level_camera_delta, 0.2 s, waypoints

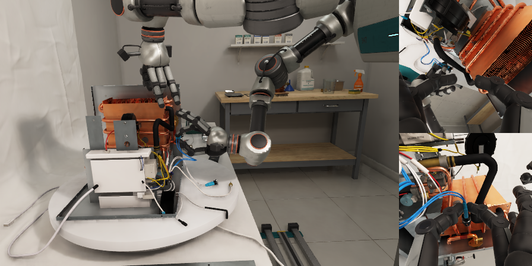R -65 222 780, -98 -10 15, 10 -99 3, 0, tips 0 -11 144, 23 79 145, 0 7 147, -23 79 145. L -137 81 766, -11 96 27, -54 -29 79, 24, tips 0 22 129, 23 -102 129, 0 -20 131, -23 -103 129. Base. Camera 475, -1 26 97, 100 3 0

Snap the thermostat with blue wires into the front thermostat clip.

R494505502499498504499t500519490i500500500m500472483r500500500 L500500499500500500501t500500500i500499500m500500500r500500500 B500500500
